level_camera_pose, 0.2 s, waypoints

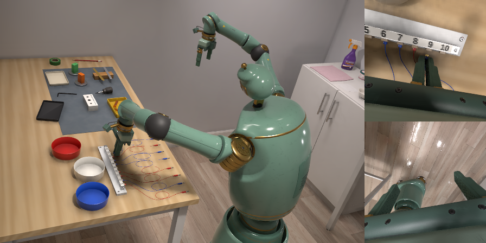R 248 856 1945, 0 100 0, 50 0 87, 110. L -108 1091 1396, -16 98 -7, -40 0 92, 5. Camera 1912, 9 54 84, 99 -16 0
R562714736500600500550500587110 L473773599484598493460500592005

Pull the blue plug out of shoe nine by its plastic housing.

L473772599484598493460500592000
